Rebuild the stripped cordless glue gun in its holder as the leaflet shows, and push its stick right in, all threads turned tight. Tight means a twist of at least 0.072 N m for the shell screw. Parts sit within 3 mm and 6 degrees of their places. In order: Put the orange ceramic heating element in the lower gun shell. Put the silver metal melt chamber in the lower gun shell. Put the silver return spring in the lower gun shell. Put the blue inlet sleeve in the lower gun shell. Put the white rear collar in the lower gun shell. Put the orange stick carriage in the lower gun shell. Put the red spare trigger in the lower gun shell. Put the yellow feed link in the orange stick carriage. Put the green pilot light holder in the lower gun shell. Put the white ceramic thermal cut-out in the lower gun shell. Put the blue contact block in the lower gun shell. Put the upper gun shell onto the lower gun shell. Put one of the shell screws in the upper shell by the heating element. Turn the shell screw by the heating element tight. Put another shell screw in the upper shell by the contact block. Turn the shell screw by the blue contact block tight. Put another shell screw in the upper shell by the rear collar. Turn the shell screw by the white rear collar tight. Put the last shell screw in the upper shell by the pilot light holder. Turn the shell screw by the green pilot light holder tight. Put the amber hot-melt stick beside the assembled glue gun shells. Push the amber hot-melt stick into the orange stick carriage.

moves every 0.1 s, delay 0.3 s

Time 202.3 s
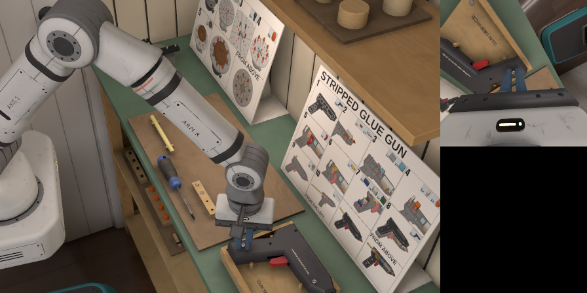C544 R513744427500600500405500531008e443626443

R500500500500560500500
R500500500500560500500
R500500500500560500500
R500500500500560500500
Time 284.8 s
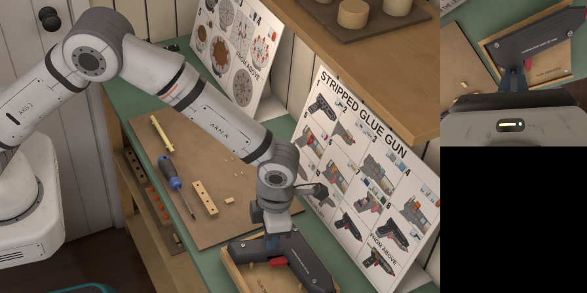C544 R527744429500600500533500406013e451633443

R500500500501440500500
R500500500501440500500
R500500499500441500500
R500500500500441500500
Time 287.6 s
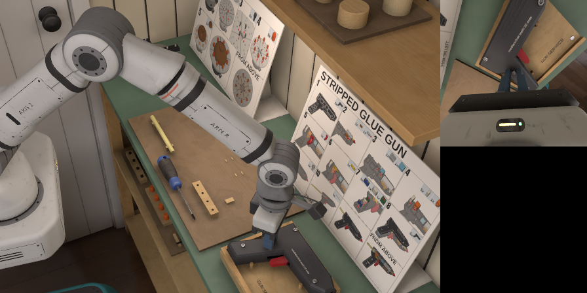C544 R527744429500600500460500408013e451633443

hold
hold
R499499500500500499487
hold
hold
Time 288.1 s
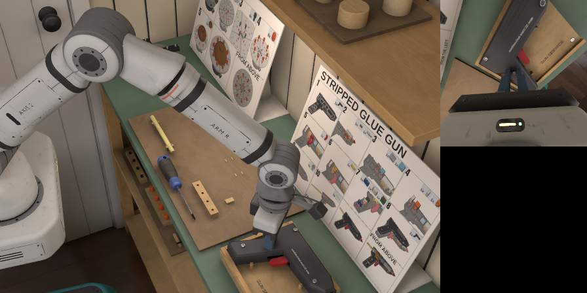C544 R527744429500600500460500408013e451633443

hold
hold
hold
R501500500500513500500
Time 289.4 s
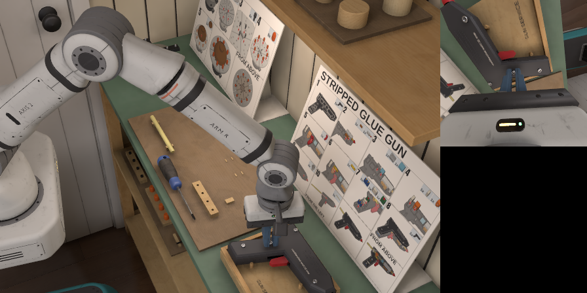C544 R527744429500600500402500518007e451633443

R500500500500559501500
R500500500500559501500
R500499500500560500500
R500499500500560500500
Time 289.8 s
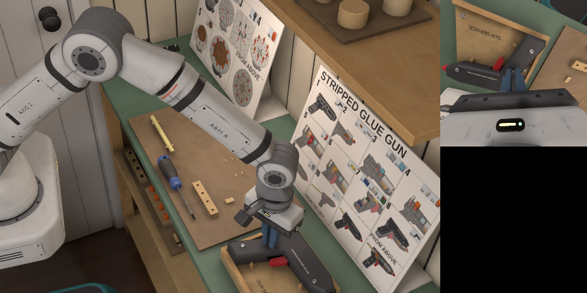C544 R527744429500600500438500579007e451633443

R499499500500560500500
R499499500500560500500
R499499501500560500500
R499499501500559500500
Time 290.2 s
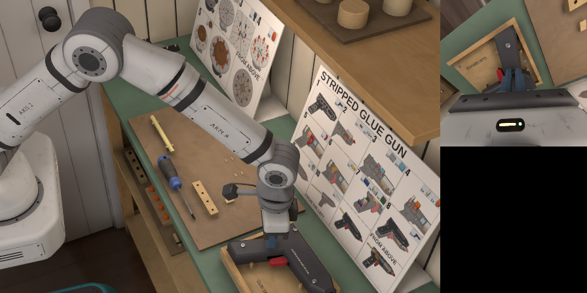C544 R527744429500600500517500599007e451633443

R500499501500559500500
R500499501500560500500
R500499501500560500500
R500499501500560500500
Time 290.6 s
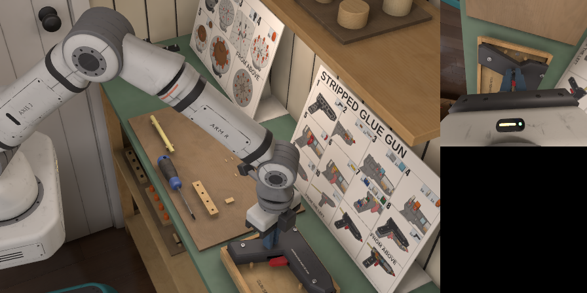C544 R527744429500600500589500545007e451633443

R500499500500560500500
R499499500500560499500
R499499500500560499500
R499499500500560500500
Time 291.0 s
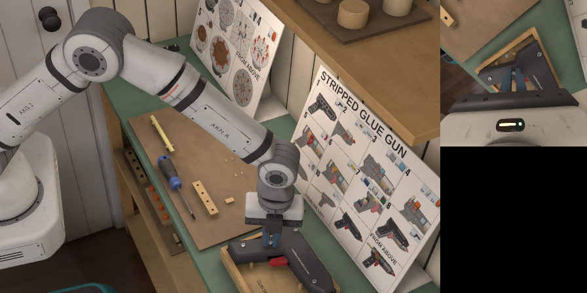C544 R527744429500600500593500464007e451633443

R500499500500560500500
R499500500500560500500
R499500500500548500500
R499500500500526500500
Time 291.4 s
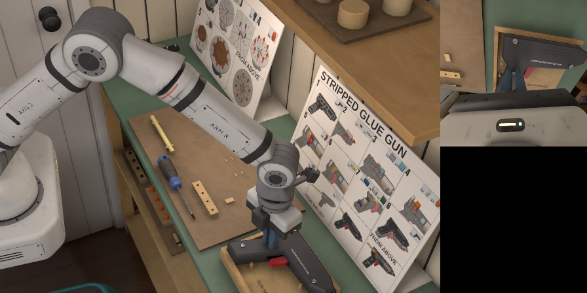C544 R527744429500600500546500411007e451633443

hold
hold
hold
hold
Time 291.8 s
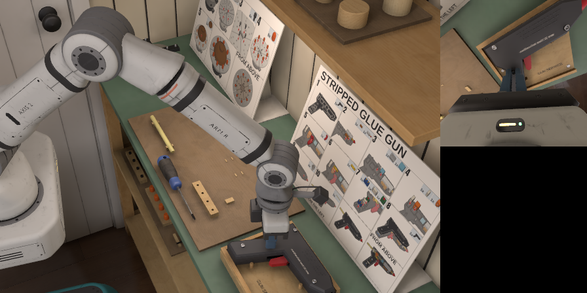C544 R527744429500600500504500400007e451633443

hold
R500500501
hold
hold
R500501501500500500510
R500501501501500500506
hold
R500500500500500500500
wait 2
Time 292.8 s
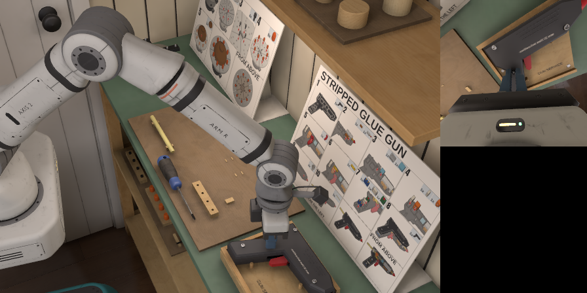C544 R527745429500600500504500400014e451633443

R497489503500494500500
R494481509500486500508
R487482519500471500500
R481492528500458500500
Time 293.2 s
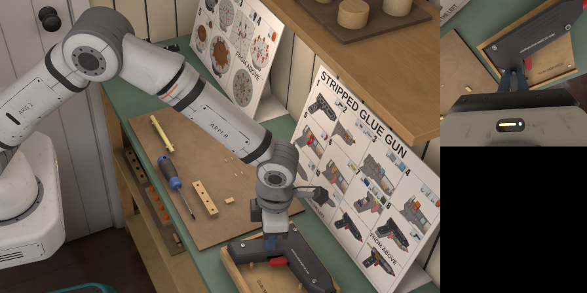C544 R527744429500600500505500400013e450632443

R478499533500449500500
R477499535500446500500
R476500535500445501500
R476500535500446501500
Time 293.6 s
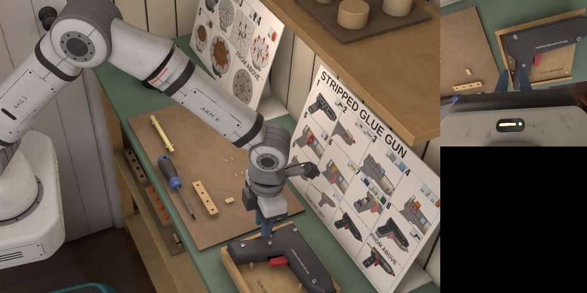C544 R520739439501600500556500417021e444626449

R477500535500446500500
R477499535501445500500
R477499534501445500500
R476500534500446501500
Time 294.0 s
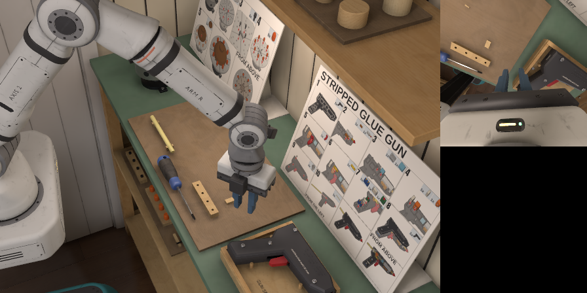C544 R511739452500600500595500469021e438621455

R476500535500446500500
R477499535500445500500
R477499535500445500500
R477500535500446501500
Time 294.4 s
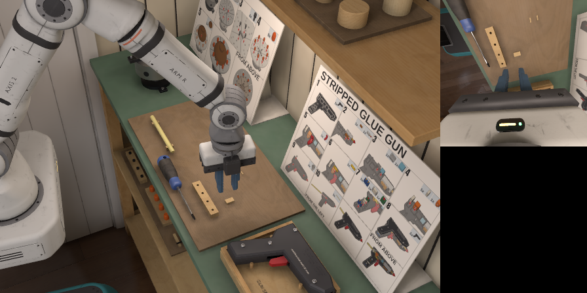C544 R501739468500600500585500552021e432617462

R476500535500446501500
R477500534500446501500
R477499534501445500500
R477500535501445500500
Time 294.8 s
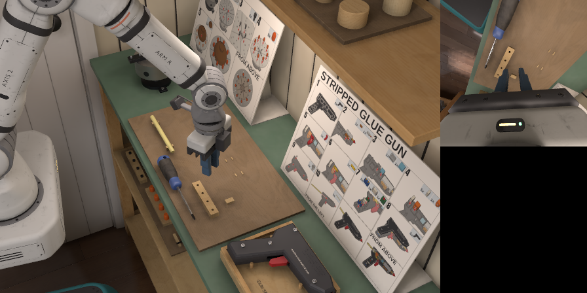C544 R492739480500600500534500594021e427614467

R476500535500446500500
R476500535500446500500
R477500535500445501500
R477500535500445501500
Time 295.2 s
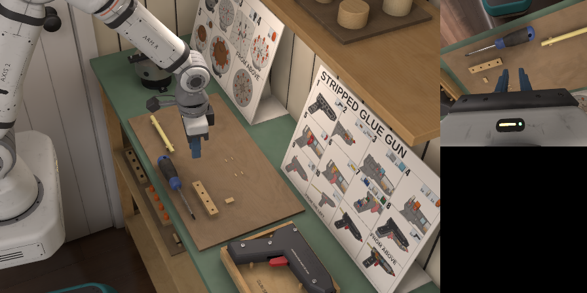C544 R483739494501600500459500591021e422613473

R477505535500446500500
R477511534501447500500
R479519531501450501500
R481523528500455501500
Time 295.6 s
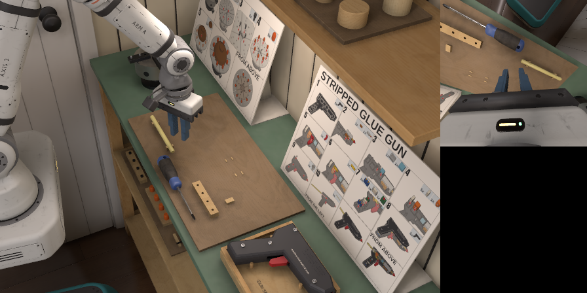C544 R473739508500600499407500538021e418612479

R485521522500465500500
R489515516501475500500
R495507508501487500500
hold
